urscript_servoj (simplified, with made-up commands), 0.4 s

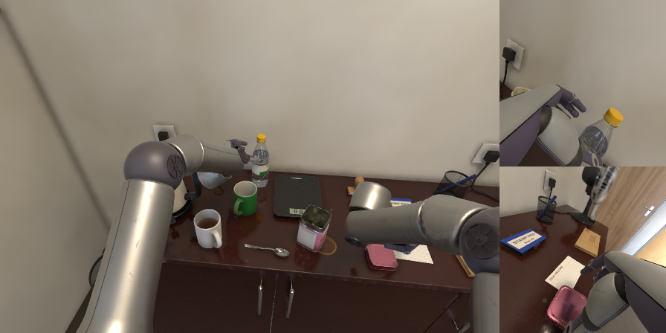R joints -18 55 97 -74 60 151, 625 -168 77, 16 4 -99, 25 -97 0, 65, tips 17 -9 137, 28 111 138, 5 36 99, -11 31 88. L joints 5 51 78 20 -22 35, 786 305 166, 73 -51 -46, -57 -82 -1, 80, tips 17 -3 137, 27 -100 138, 5 -100 138, -16 -100 134. Camera 50 30 726, 73 28 -62, 35 -94 0
right: servoj([-0.3085, 0.9518, 1.6873, -1.2929, 1.0487, 2.6427])
right: rq_move(97)
right: set_thumb([0.017, -0.009, 0.137])
right: set_index([0.028, 0.111, 0.138])
right: set_middle([0.005, 0.036, 0.099])
right: set_ring([-0.011, 0.031, 0.088])
left: servoj([0.0837, 0.8942, 1.3619, 0.3503, -0.3886, 0.6128])
left: rq_move(61)
left: set_thumb([0.017, -0.003, 0.137])
left: set_index([0.027, -0.100, 0.138])
left: set_middle([0.005, -0.100, 0.138])
left: set_ring([-0.016, -0.100, 0.134])

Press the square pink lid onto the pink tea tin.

right: servoj([-0.3033, 0.9636, 1.6854, -1.2964, 1.0492, 2.6601])
right: set_index([0.028, 0.110, 0.138])
right: set_middle([0.005, 0.036, 0.098])
left: servoj([0.0767, 0.8080, 1.4386, 0.3753, -0.3782, 0.5904])
left: rq_move(60)
left: set_thumb([0.017, -0.002, 0.137])
